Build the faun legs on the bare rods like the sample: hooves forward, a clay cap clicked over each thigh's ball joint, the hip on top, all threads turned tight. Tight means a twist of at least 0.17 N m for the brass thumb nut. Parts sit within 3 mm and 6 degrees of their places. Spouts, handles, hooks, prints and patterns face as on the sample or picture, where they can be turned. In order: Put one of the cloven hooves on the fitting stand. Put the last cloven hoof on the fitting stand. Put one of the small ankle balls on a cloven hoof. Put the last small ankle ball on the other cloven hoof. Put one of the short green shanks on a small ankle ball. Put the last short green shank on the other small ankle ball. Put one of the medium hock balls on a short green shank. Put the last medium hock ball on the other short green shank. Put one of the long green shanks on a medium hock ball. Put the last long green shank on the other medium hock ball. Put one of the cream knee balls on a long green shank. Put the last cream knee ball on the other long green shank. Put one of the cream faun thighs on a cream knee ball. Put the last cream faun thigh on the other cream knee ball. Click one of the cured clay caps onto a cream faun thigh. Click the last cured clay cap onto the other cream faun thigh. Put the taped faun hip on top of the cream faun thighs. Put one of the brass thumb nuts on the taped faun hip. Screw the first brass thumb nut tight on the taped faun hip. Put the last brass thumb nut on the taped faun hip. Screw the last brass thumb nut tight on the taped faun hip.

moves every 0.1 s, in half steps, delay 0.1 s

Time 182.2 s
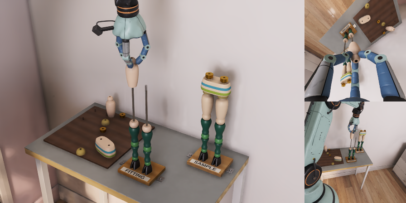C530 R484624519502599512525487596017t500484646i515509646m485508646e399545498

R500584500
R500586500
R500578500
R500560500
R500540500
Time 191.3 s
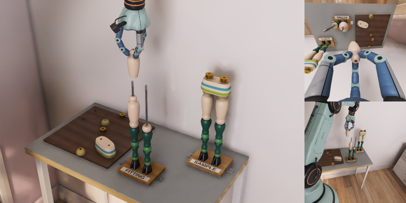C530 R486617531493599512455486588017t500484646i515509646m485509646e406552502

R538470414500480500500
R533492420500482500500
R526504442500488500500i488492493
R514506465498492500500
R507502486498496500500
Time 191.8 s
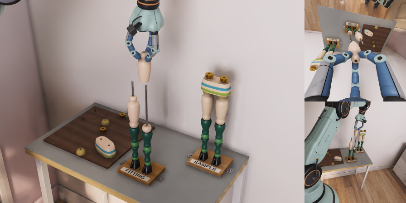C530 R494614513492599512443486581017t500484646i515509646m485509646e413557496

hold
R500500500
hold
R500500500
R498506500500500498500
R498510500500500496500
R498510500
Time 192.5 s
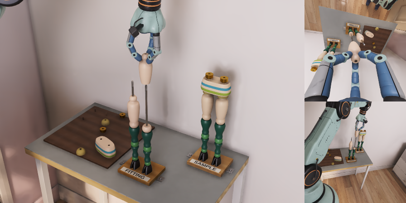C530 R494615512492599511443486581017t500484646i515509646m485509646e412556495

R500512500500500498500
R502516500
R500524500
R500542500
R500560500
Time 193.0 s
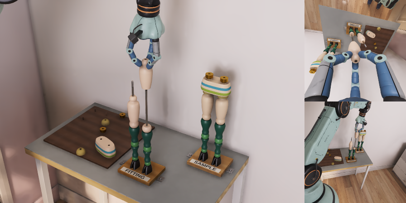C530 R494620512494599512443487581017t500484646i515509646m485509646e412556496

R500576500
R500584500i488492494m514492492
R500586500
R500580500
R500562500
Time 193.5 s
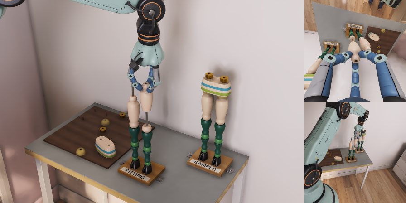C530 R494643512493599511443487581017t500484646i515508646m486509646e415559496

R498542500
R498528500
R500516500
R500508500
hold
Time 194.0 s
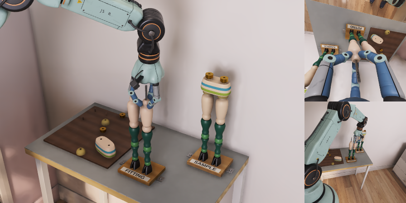C530 R494652512494599511443487581017t500484646i515508646m486509646e416561497

Rm513491493
hold
Rt500508496i491495495m510493495
Rt500503499i497498499m503498499
Rt500499500i501500500m499501500
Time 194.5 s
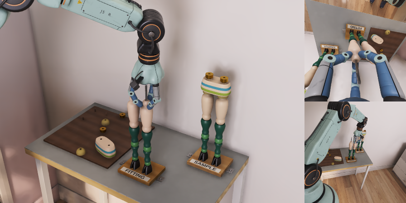C530 R494652512494599511443487581019t500483647i516509646m485509646e416561497

Rt500497500i503501500m498502500
Rt500495500i504502500m496502500
hold
Rt500497500
Ri501501500
Rt500499500
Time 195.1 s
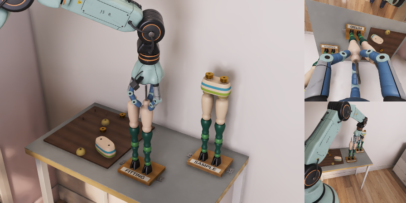C530 R494652512494599511443487581029t500477647i520511646m480511647e416561497

Rm499500500
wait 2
R500488500
R502478496
R516474477
R527480456
R518498439500502500500
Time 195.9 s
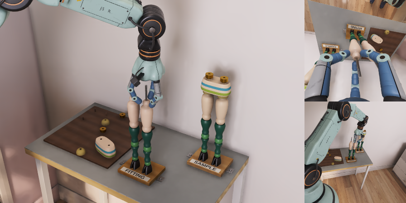C530 R496647509494599511443487581030t500477647i520511646m480511647e417561494

R494516435498504500500t500495500i504503500m496502500
R455532449496506500500
R426544467496508500500i503502500m497502500
R415550486496510498500t500499500
R414554498496510498500
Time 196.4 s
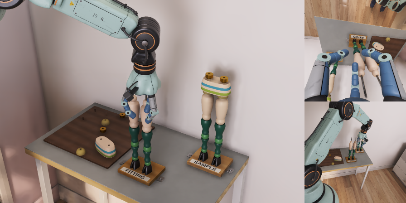C530 R486655496495599510447489584038t500472647i524514647m476513647e410553491

R417558513496508500500
R422560525496508500500
R429560539496510500500
R435560550496508500500
R442560558496508500500
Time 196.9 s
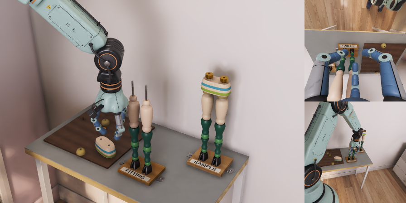C530 R465671503497600507455493589039t500472647i524514647m476514647e404549496

R448560565496508500500
R449560569496508500500
R451558569498508500500
R451558569498508500500
R451560569498508500500
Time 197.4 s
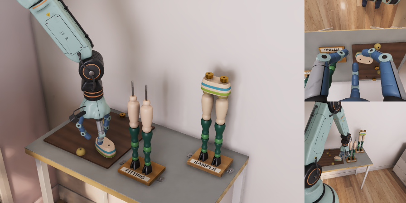C530 R451688521498600503462497592039t500472647i524514647m476514647e406554509

R452560567498508498500
R452560565498508498500
R452558555498506500500
R455554543498506500500
R468540526
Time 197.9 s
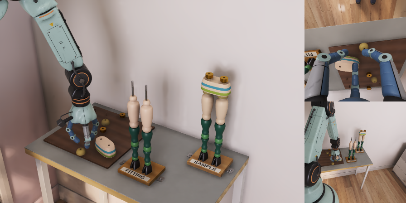C530 R438705537499600500468500595039t500472647i524514647m476514647e407563523

R481526513500502500500
R492512505
hold
hold
hold
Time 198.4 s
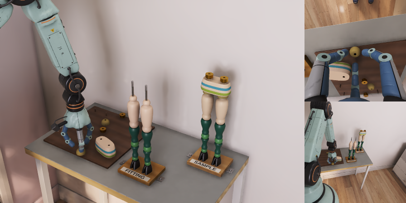C530 R434709540499600499470500595039t500472647i524514647m476514647e408565526

R502512498502502498500
R502524498
R500528500500500500500
R500522500
R500512500
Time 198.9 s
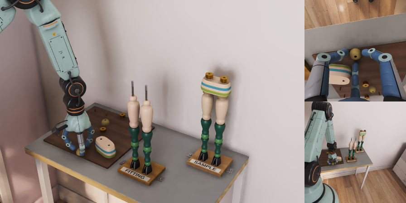C530 R434714540500600500470500596039t500472647i524514647m476514647e410569527

R500504500
hold
Rt500505500i496498500m505498500
hold
Rt500505500i496498500m505497500
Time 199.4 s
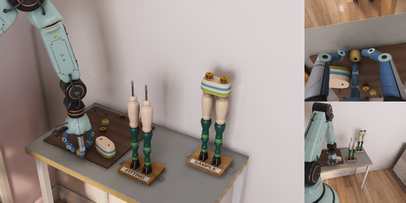C530 R434715540500600500470500596032t500476647i521512647m479512647e410570528

Rt500505500i496497500m505497500
Rt500501500i499500500m501499500
Rt500503498i495497497m505497497
Rt500507496i491495495m509495495
Rt500509496i489493495m512493494
Ri490494496m511494495
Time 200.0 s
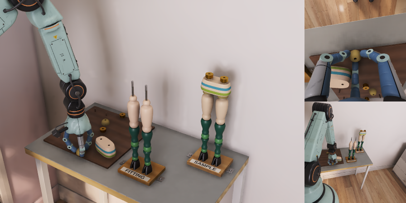C530 R434715540500600500470500596027t500478646i519511646m482511646e410570528

hold
hold
R500488500
R500472498
R508448497500504500500
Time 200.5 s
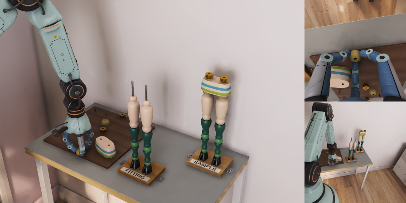C530 R434713540500600500470500596026t500479646i519511646m482511646e409567527

R518426493500508500500
R529414488500510500500
R539408485500514500500
R543406483500516500500
R543406483500516500500
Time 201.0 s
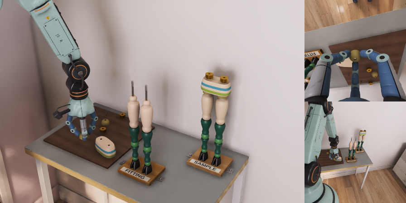C530 R441691537500600500480500598026t500479646i519511646m482511646e400553516

R543406483498516500500
R543406483498516502500
R543406483500516502500
R543406483500518500500
R543406483500516500500
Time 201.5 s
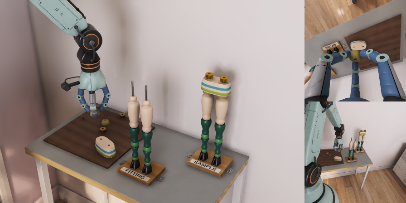C530 R453665532500600500496500600026t500479646i519511646m482511646e393544507

R543406483500516500500
R541408483498516500500
R545408483498516500500
R556416478500518500500
R564430474500520500500
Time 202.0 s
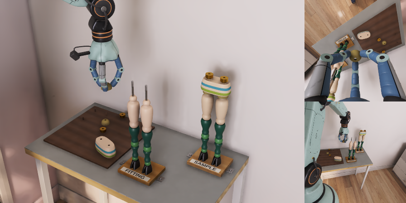C530 R466639527500600500511500599026t500479646i519511646m482511646e391541502

R572460471500518500500
R574484471500514500500
R556502478500510500500
R535506486500506500500
R514504495
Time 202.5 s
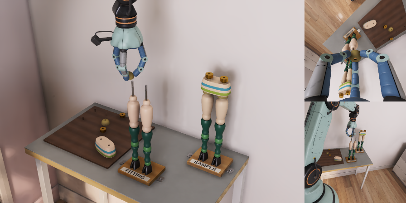C530 R483632520499600500525500597026t500479646i519511646m482511646e401548501

hold
R500500500500500498500
hold
hold
R500506500
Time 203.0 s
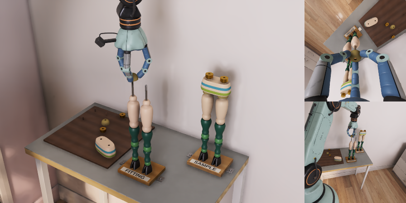C530 R484632520500600500526500597026t500479646i519511646m482511646e402548501

R500510500
R500514500498500502500
R500518500
R500532500500500500500
R500546500
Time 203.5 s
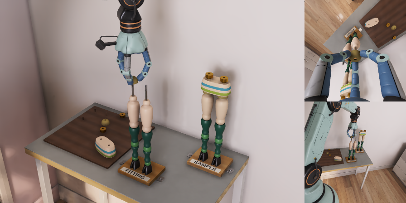C530 R484636519499600499526501597026t500479646i519511646m482511646e403549502

R500554500
R500552500
R500540500
R500524500
R500510500
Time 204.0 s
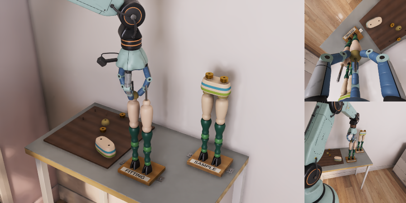C530 R484648519499600500526501597026t500479646i519511646m482511646e406552503

R498502500
hold
R500502500
Rt500510496i487493494m512493494
R500508500t500515493i480489489m519489489
R500512500t500517492i478488487m521488487
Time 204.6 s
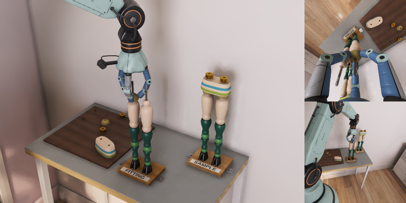C530 R484649519500600500526500597026t500479646i518511646m482510646e406552503

R500518500m521488488
R500526500i479488488
R500530500
R500532500
R500526500
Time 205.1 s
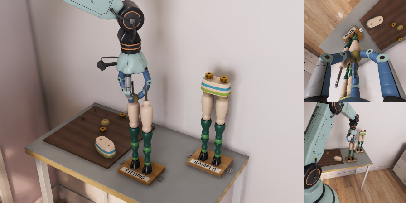C530 R484650519501600500525500597026t500479645i518511645m482511645e406552503

R500518500
R500508500
R500500500
R500494500
R500488500
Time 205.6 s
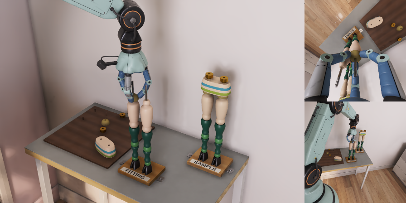C530 R484649519499600500525501597025t500480645i518511645m482510645e406552503

hold
R500496500
hold
hold
R500504500
R500508500t500513494i484491492m517491491
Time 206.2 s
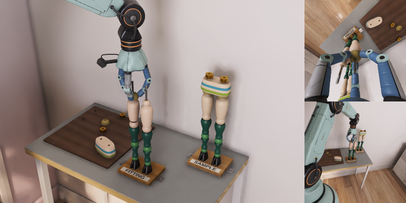C530 R484648519499600500526501597025t500480645i518511645m482510646e406552502

R500506500t500504499i495497498m506497498
R500502500t500499500i501500500m499500500
Rt500497500i502501500m497501500
Rt500497499i502501499m497501499
hold
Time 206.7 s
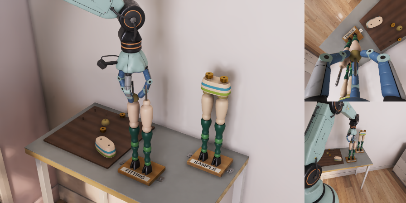C530 R484649519499600500526501597031t500476646i520512646m480511646e406552503

Rt500499500i501501500m499501500
Rt500499501m499501501
Rt500498501i502501501m498502501
Ri502501501
Rt500498500i502501501
hold
Rm499500500
R500498500i501500500
R500488500
R496476504
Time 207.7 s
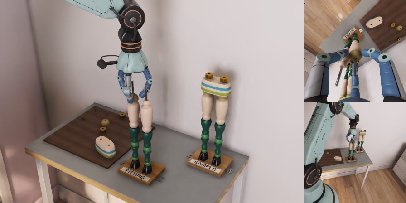C530 R484649520499600500526501597038t500473646i523514646m476513646e406552502

R476474523
R457482545
R446504563500492500500
R447530571500484500500
R459556573500476500500
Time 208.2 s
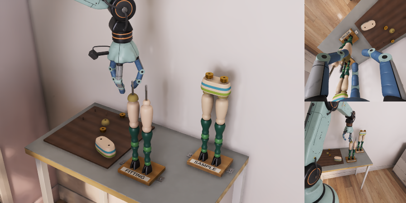C530 R474646530500600499521501598038t500473646i524514646m476513646e399548507

R471572572500470502500
R473580572502466502500
R475578569502466500500
R473578570500466500500
R475576571500466500500
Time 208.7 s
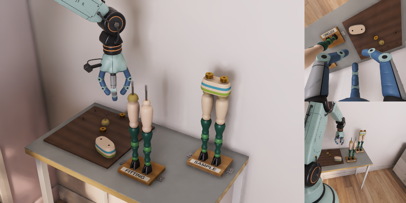C530 R466666550499600499492501600038t500473646i524514646m476513646e403556519

R475576571502466500500
R473576568502466500500
R473576568502466498500
R473578570502466498500
R475578571500466500500
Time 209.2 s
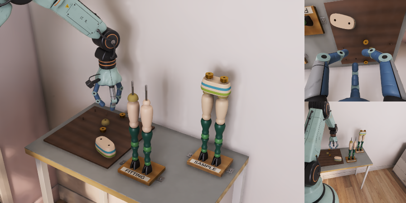C530 R459688570500600499460501591038t500473646i524514646m476513646e407570532

R476576567500468500500
R476574563502470500500
R478564555502474500500
R484546537502480500500
R489528521502488498500
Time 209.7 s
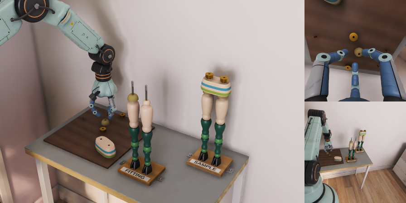C530 R453707587499600499436500577038t500473646i524514646m476513646e407586544

R495512508
R500504502500498500500
hold
hold
R500512500
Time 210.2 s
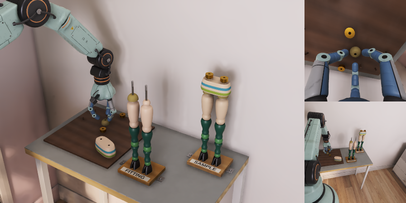C530 R452710588500600499432500574038t500473646i524514646m476513646e407587545

R500524500
R500528500
R500524500
R500514500
hold
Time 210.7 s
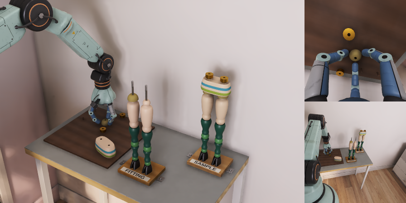C530 R452715588500600499433500574038t500473646i524514646m476513646e408591546

hold
Rt500504500i496498500m504498500
hold
Rt500504500i496498500m504498500
Rt500504500i496498500m504498500
Ri496498500m504498500
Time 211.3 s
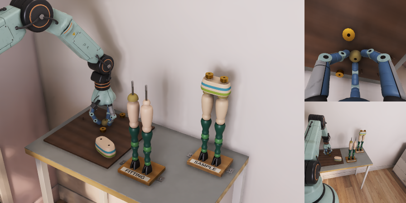C530 R452715588500600499433500574030t500477646i520512647m480511647e408591546

Rt500501500i498499499m502499499
Rt500504498i493496497m506496497
Rt500507497i490494495m510494495
Rt500508497i489494495m511494495
Rt500507497i490494495
hold
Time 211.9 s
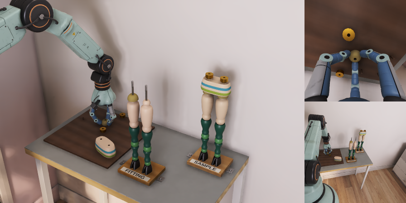C530 R452716588500600499433500574027t500478646i519511646m481510646e408591546

hold
R500488500
R500474498
R507452488
R514432477
R523424459
